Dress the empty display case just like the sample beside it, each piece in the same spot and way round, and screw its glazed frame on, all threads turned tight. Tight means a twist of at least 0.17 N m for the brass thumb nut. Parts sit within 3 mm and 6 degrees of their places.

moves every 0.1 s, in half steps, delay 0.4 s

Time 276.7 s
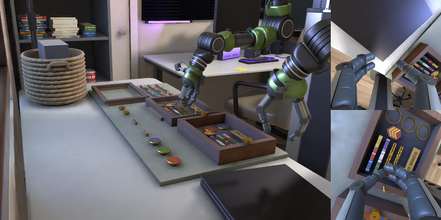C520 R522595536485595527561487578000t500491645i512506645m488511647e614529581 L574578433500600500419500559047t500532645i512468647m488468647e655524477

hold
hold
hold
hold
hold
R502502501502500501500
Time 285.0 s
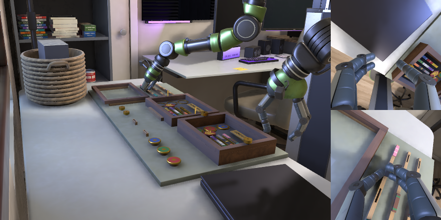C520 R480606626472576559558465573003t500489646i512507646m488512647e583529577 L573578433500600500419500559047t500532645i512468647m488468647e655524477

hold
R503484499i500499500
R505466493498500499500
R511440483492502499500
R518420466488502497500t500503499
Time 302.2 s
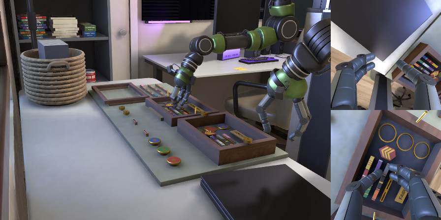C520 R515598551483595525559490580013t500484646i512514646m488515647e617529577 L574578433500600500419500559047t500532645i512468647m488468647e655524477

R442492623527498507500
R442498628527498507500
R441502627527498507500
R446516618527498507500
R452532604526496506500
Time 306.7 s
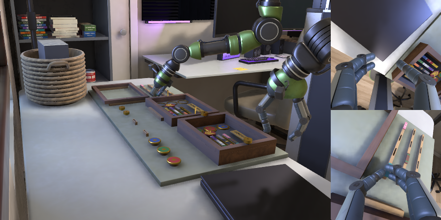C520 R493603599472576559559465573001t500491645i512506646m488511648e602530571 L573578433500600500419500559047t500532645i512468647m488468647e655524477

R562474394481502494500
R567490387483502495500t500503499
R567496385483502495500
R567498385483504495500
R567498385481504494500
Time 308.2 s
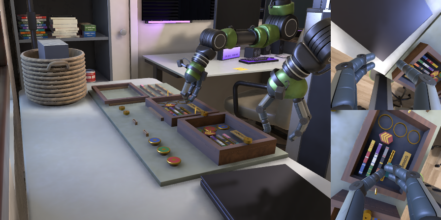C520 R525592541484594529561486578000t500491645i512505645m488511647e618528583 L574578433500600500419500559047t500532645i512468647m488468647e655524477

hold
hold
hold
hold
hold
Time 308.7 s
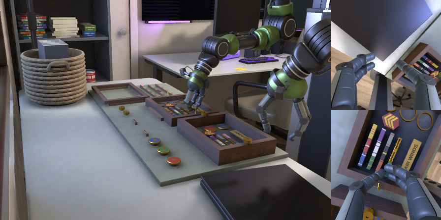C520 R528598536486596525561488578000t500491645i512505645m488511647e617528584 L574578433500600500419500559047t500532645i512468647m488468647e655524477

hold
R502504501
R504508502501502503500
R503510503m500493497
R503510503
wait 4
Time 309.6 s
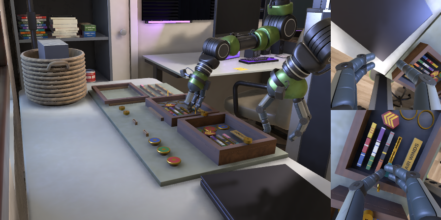C520 R528600537485595526562489578000t500491645i512505645m488510647e617528584 L574578433500600500419500559047t500532645i512468647m488468647e655524477

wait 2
Rt500502499m500497499
R504498502t500501500m500499500
Rt500498500i500502500m500502500
R504498502t500497500i500503500m500503500
Rt500496499i500505500m500504499
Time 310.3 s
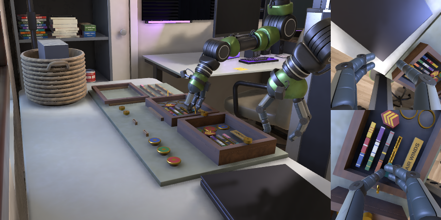C520 R528601537485595526562489578000t500490645i512505645m488510647e617528584 L574578433500600500419500559047t500532645i512468647m488468647e655524477

Rt500496500i500505500m500504500
R502498501i500505501m500502500
Ri500504501
Ri500504501
hold
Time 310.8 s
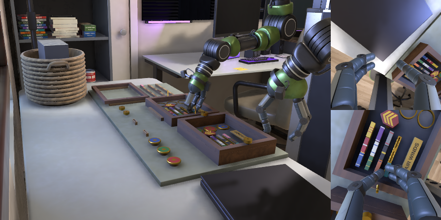C520 R528600537485595526562489578007t500487645i512508645m488514647e617528584 L574578433500600500419500559047t500532645i512468647m488468647e655524477

Ri500502501m500499500
hold
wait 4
R501486503
R500472506502498501500
R494454519507498503500
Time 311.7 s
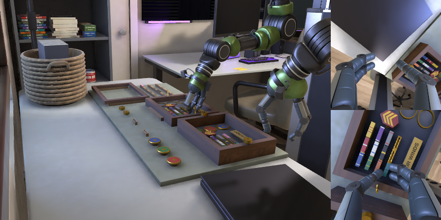C520 R528600537485595526562489578013t500485646i512514647m488514647e617528584 L574578433500600500419500559047t500532645i512468647m488468647e655524477

R488446538514498504500
R476450568517498505500
R465462594517498505500
R455478613517496505500
R453490623516498504500
R451496627516498504500
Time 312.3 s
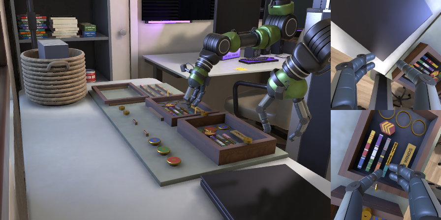C520 R527594540483594529561487578013t500485646i512514647m488514647e619528585 L574578433500600500419500559047t500532645i512468647m488468647e655524477

R451500629516498504500
R451500629516498504500
R451500629516498504500
R451500629516498504500
R451500629516496504500
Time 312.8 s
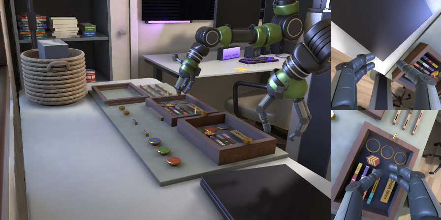C520 R517590565480589540560479577013t500485646i512514647m488514647e622528576 L574578433500600500419500559047t500532645i512468647m488468647e655524477

R451500629516496504500
R451502627516498504500
R455516618517498505500
R461534603517498505500
R473548575516498504500
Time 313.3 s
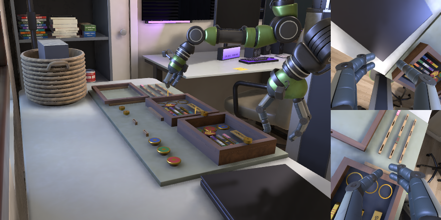C520 R507590590477585548559473576013t500485646i512514647m488514647e616529570 L574578433500600500419500559047t500532645i512468647m488468647e655524477

R483550551511498505500
R492544529507498503500
R496534514
R500520504
hold
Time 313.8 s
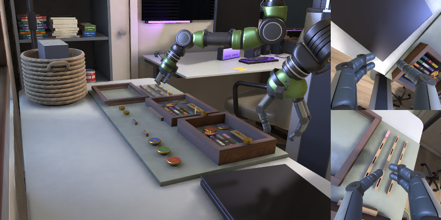C520 R497596614473577557559466573013t500485646i512514647m488514647e603530570 L573578433500600500419500559047t500532645i512468647m488468647e655524477

hold
hold
hold
hold
hold
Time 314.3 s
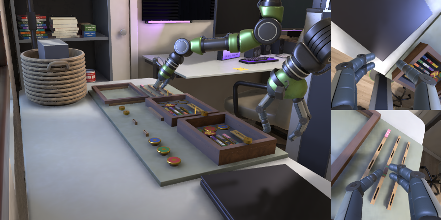C520 R496601617472576559559465573013t500485646i512514647m488514647e602530571 L574578433500600500419500559047t500532645i512468647m488468647e655524477

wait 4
R500510500
R500520500
R500524500502500501500
R500520500
R502512501
hold
R502500501
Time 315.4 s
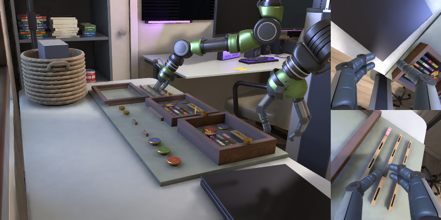C520 R496604617472576559559465573013t500485646i512514647m488514647e601531571 L574578433500600500419500559047t500532645i512468647m488468647e655524477

hold
Rt500504500i500496500m500495500
Rt500505500i500495500m500494500
Rt500505500i500495500m500494500
Rt500505500i500494500m500498499
Rt500501500i500495500
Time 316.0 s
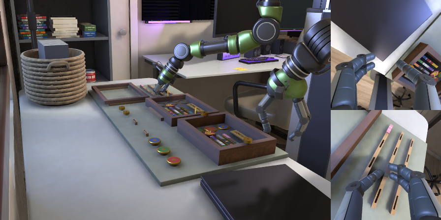C520 R496606617472575560559464573012t500485646i512514647m488514647e600531571 L574578433500600500419500559047t500532645i512468647m488468647e655524477

Rt500501500i500499500m500496499
Rt500504498i500498499m500493498
Rt500506498
Ri500498499m500493498
Rt500505498
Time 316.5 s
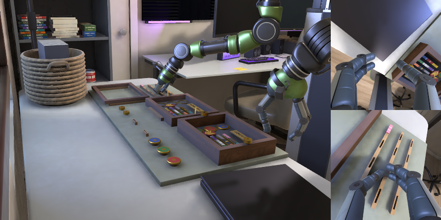C520 R496606617472575560559464573003t500489646i512508647m488511647e600530571 L574578433500600500419500559047t500532645i512468647m488468647e655524477

hold
Ri500498499
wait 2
R503484499498500499500
R505468493496502498500
R507442483492502499500t500503499
R516424468488502497500m500494498
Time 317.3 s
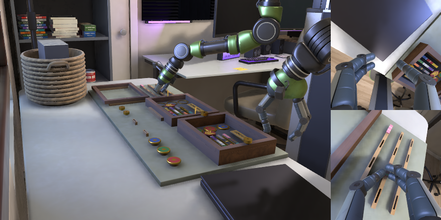C520 R496606617472575560559464573001t500491646i512507646m488510648e600531571 L574578433500600500419500559047t500532645i512468647m488468647e655524477

R527422440484502496500
R537432411483502495500m500493497
R546456389481504494500
R550476380483504495500
R550492374483504495500
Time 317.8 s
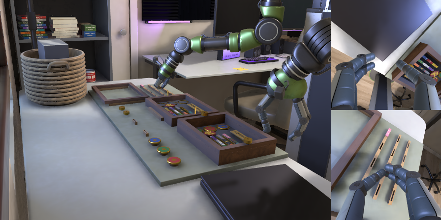C520 R497598614473578557559467574000t500491646i512506646m488511648e603530570 L573578433500600500419500559047t500532645i512468647m488468647e655524477

R551498372483502495500t500504498
R552498370483502495500
R554498371483502495500
R554498371482502497500
R553502373482502497500
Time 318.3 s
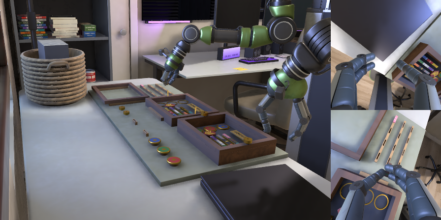C520 R506589592478585547560474576000t500491646i512506646m488510648e614529570 L574578433500600500419500559047t500532645i512468647m488468647e655524477

R549510377481502494500
R545520387481502494500
R535532411483502495500
R527540435484502496500
R517540464
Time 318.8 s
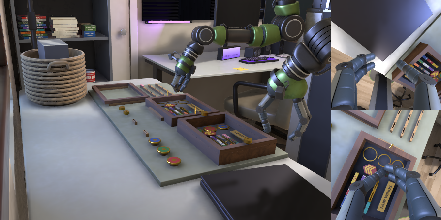C520 R518590561481591536560482578000t500491645i512506646m488510648e622527579 L574578433500600500419500559047t500532645i512468647m488468647e655524477

R510534482t500503499
R504522495
hold
hold
hold
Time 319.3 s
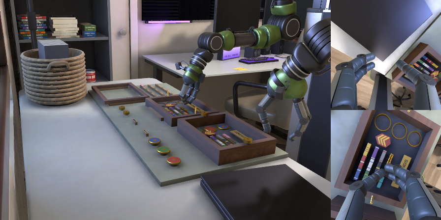C520 R524597545485595527561488578000t500491645i512506646m488510648e620528582 L574578433500600500419500559047t500532645i512468647m488468647e655524477

R502498501
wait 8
R502504501502502501500
R504508502
R502510501504502502500
R502510501
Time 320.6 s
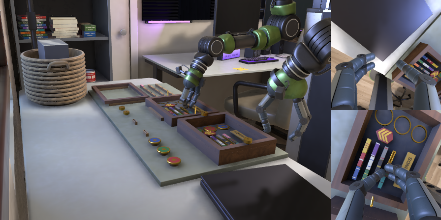C520 R524599545485595526561488579000t500491645i512506646m488510648e620528582 L574578433500600500419500559047t500532645i512468647m488468647e655524477

hold
R502502501
hold
hold
hold
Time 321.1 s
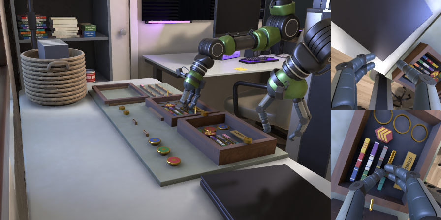C520 R524601545485595528562487578000t500491645i512506646m488510648e619528582 L574578433500600500419500559047t500532645i512468647m488468647e655524477

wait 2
Rt500502500m500497499
R504498502t500501500m500499500
Rt500499500i500502500m500502500
Rt500497499i500503500m500503499
Rt500496499i500505500m500504499
Rt500495500i500506501m500504500
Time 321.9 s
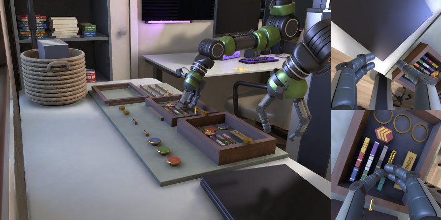C520 R524601545485595528562487578001t500490646i512506646m488510648e619528582 L574578433500600500419500559047t500532645i512468647m488468647e655524477

Ri500505501m500502500
Rt500498500i500504500
Ri500503500
hold
Rm500500499
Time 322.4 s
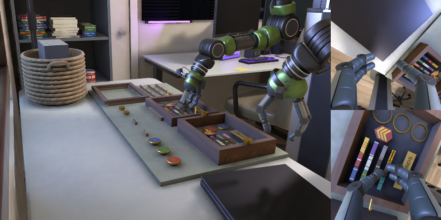C520 R525601545485595528562487578009t500486645i512510646m488514647e619528582 L574578433500600500419500559047t500532645i512468647m488468647e655524477

hold
R502498501
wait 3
R501486503
R500472506
R493456517506498502500
R486448533511498505500
R470450561516498504500
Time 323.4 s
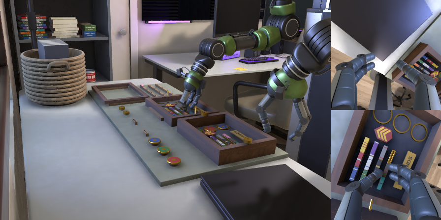C520 R525601545485595528562487578013t500484645i512514646m488515646e619528582 L574578433500600500419500559047t500532645i512468647m488468647e655524477

R455460587516498504500
R445476605514498504500
R441488616512498503500
R439496620512498503500
R439498620512498503500
